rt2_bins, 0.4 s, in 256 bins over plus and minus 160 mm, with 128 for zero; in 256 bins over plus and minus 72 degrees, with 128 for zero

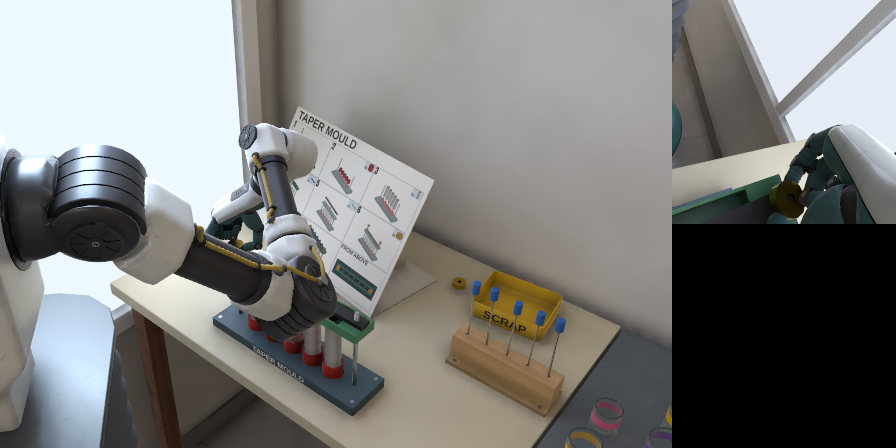R 415 -330 950, 0 1 -100, 14 99 1, 12, tips 18 28 108, 18 67 109, 6 44 74, -10 40 66, -22 39 59. Base. Camera -649 -319 1729, 81 -15 -56, -17 -99 1

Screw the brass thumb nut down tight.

0 128 127 128 127 128 72 255 128 129 126 128 125 125 128 128 125 128 128 125 129 128 126 128 128 128
